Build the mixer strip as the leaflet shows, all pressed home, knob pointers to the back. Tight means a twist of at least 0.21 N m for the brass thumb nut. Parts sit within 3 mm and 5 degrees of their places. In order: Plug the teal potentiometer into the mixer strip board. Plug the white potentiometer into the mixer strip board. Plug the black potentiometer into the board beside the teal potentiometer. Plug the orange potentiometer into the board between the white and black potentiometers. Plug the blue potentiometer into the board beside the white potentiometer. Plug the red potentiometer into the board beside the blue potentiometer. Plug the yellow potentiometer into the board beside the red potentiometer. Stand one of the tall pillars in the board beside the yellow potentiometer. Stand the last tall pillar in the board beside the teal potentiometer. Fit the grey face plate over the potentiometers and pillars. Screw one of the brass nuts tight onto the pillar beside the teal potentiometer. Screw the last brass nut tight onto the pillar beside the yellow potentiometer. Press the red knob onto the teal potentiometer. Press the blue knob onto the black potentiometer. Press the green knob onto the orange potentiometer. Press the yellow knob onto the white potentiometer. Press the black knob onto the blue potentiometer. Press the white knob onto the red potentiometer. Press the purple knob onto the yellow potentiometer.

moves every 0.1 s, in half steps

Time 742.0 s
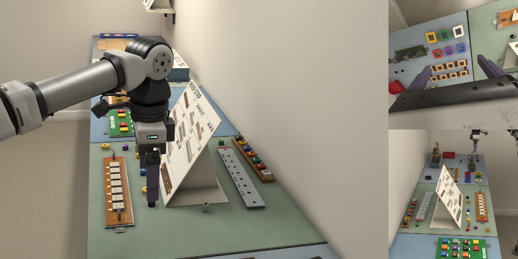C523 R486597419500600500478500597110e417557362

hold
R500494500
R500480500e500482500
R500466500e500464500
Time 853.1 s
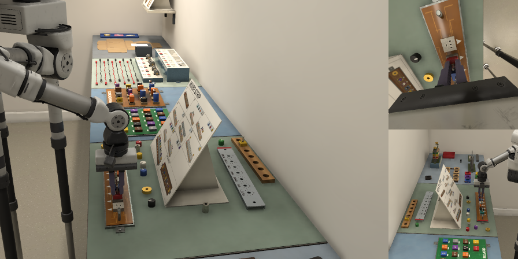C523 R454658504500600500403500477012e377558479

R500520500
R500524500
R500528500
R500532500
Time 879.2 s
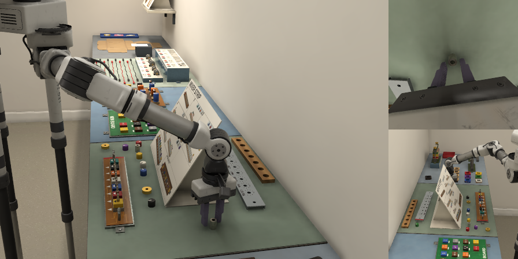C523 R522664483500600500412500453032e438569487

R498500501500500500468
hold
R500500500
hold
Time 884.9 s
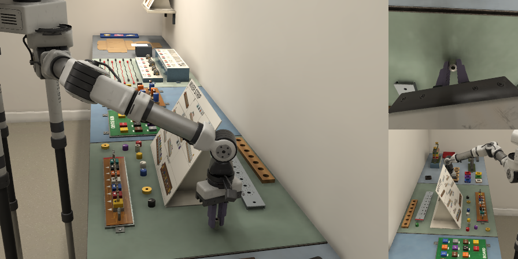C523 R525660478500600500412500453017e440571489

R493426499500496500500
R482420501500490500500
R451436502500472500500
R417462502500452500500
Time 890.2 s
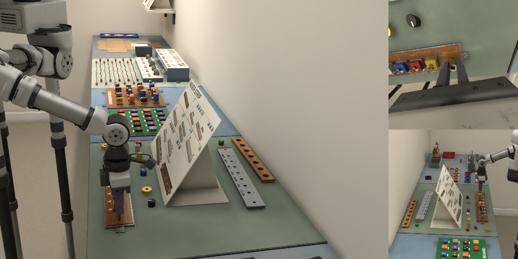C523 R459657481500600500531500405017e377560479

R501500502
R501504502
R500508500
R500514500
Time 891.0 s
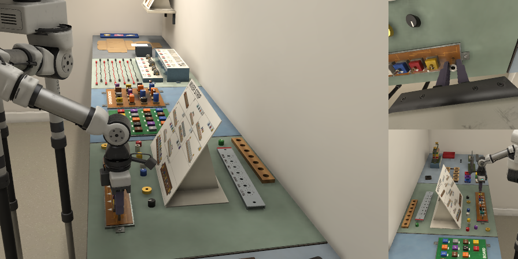C523 R459657481500600499531500405017e377560479

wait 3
R501502502
R499504503502500499500
hold
R498504501
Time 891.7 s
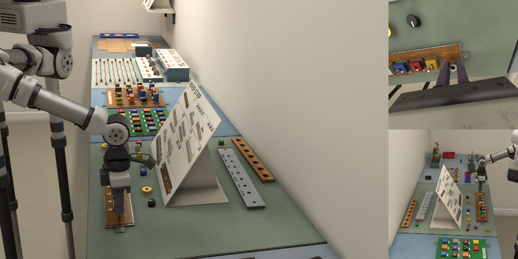C523 R459657481500600500531500405017e377560479

R499504498
hold
R502504499
hold
R503504501
hold
R504504503
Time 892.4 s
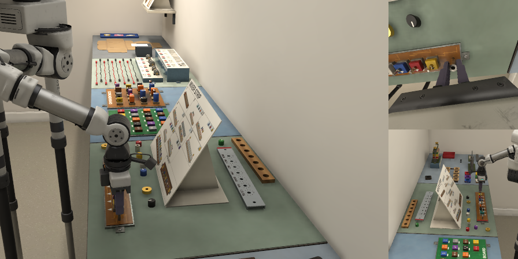C523 R459657481500600500531500405017e377560479

R502504504
hold
R499504503
hold
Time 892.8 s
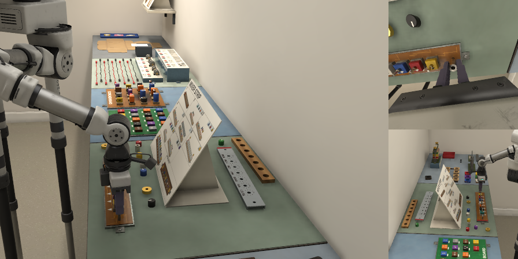C523 R459657481500600500531500405017e377560479

R501504502
R501508502
R501512502
R500500500500500500500
hold
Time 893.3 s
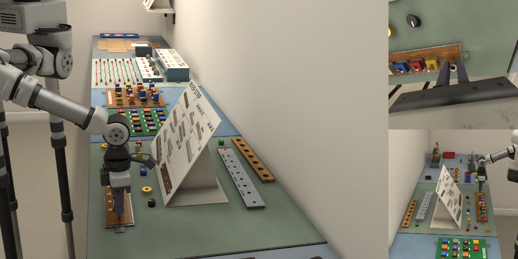C523 R459657481500600500531500405017e377560479

hold
hold
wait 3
R500500500502500499500
hold
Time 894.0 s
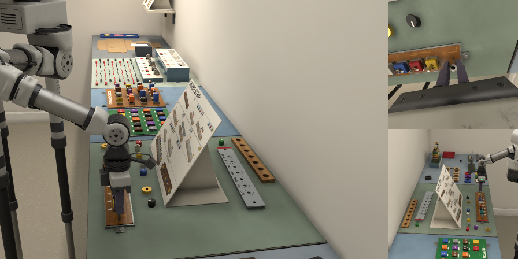C523 R459657481500600500531500405017e377560479

R503504501
R503510501
R503514501
R500500500
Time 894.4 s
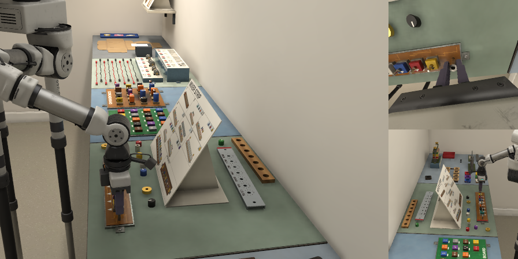C523 R459657481500600500531500405017e377560478

hold
hold
hold
hold
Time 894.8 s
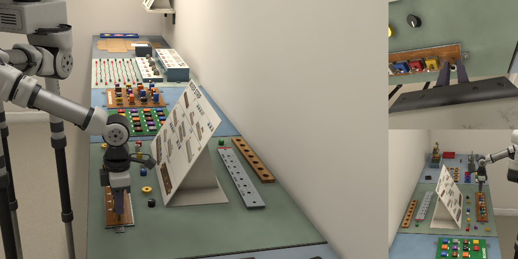C523 R459657481500600501531500405017e377560479

hold
R502502499
hold
R501504497
R504504498
hold
R504504500
R505504502
R504504503
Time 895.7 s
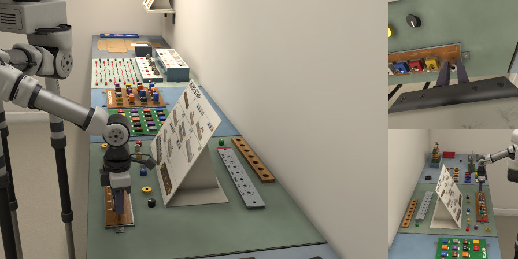C523 R459657481500600501531501405017e377560478

R500500500500500500500
hold
hold
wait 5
R502502499499500498500
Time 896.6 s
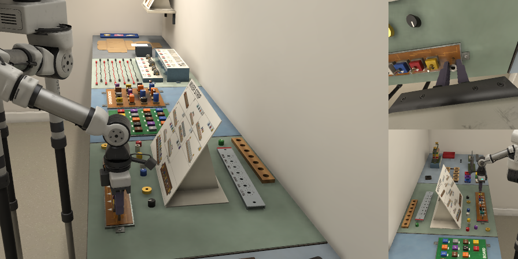C523 R459657481500600501531501405017e377560479

R502506499
R503510501
R503516501
R502502499
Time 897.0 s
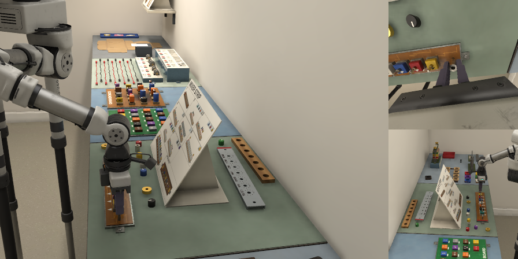C523 R459657481500600500531500405017e377560478

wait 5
R503502501
R504504500
R505504502
R505504504
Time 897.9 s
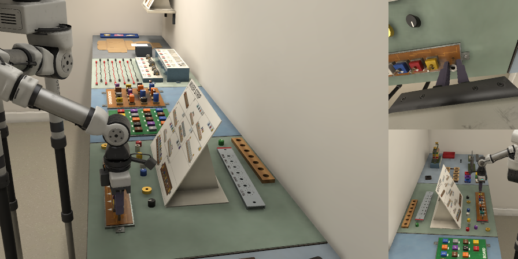C523 R459657481500600500531500405017e377560479

R503504505
R500504504
hold
R498504501
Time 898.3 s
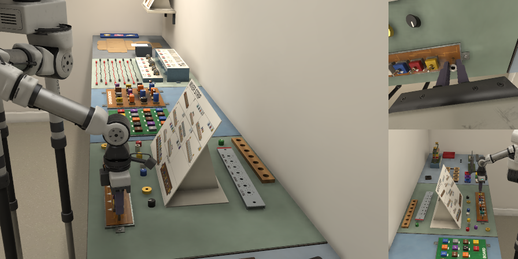C523 R459657481500600499531499405017e377560479

R497504499
R499504498
R501504497
R503504496
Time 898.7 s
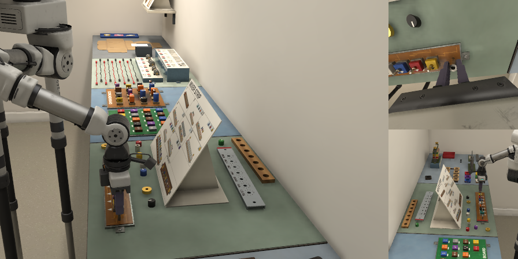C523 R459657481500600500531500405017e377560479

R505504497
R506504499
R505504502
R503504501
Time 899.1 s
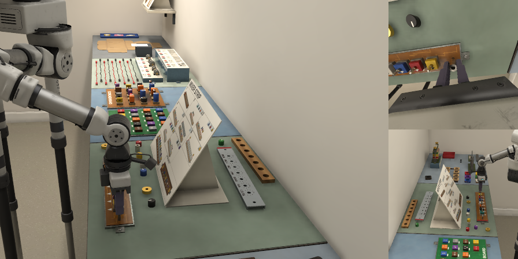C523 R459657481500600500531500405017e377560478

R503506501
R501510502
R503514501
R500500500
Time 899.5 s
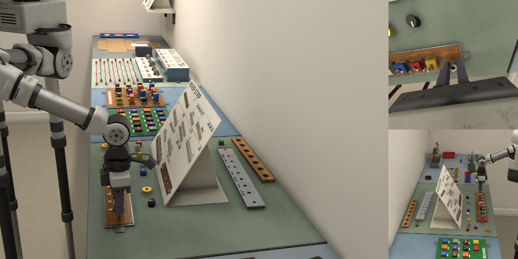C523 R459657481500600500531500405017e377560479

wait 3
R503500501
hold
R503502501
hold
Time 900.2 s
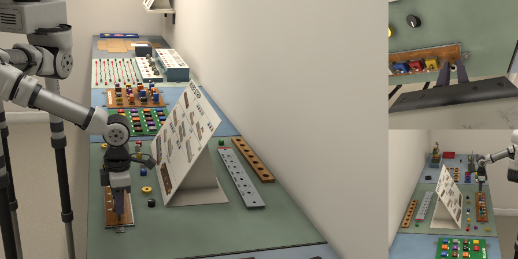C523 R459657481500600500531500405017e377560479

R501504502
hold
R500504500
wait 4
R498504501
hold
R500506500
R500508500
R500512500
R500500500
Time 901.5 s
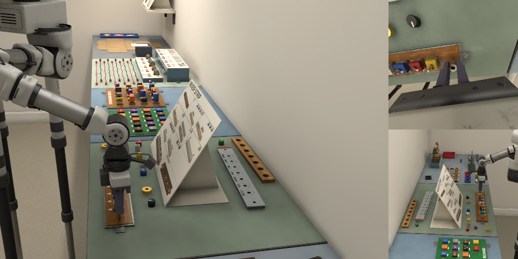C523 R459657481500600500531500405017e377560479

hold
hold
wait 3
R500502500500500500510
R500500500499500503500
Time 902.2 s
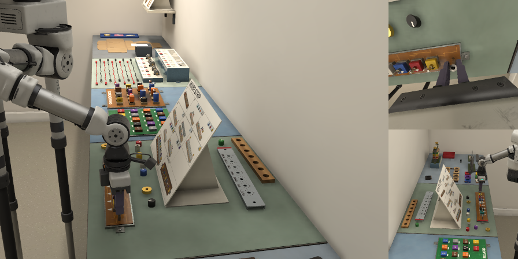C523 R459657481500600500531500405017e377560479

R500500500498500505500
R500500500498500508500
R500500500498500508497
R500502500498500505490
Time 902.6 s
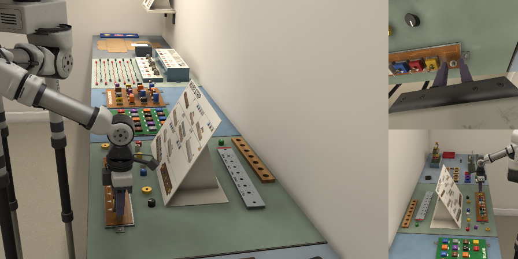C523 R459657481495600499531500405027e380559478

hold
R499504498
R499504498
R500506500
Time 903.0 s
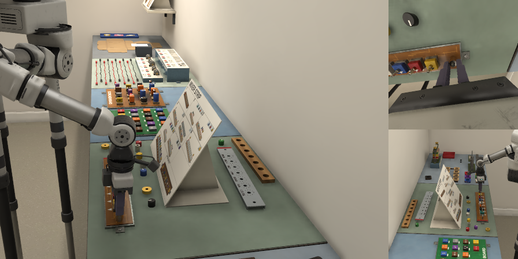C523 R459657481494600498531500405017e381559478

R500508500
R500512500
R500500500
hold
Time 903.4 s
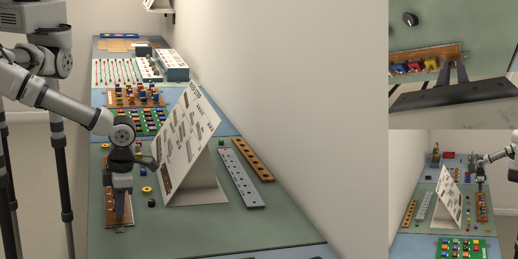C523 R459657481494600498531500405017e381559478

hold
hold
hold
hold
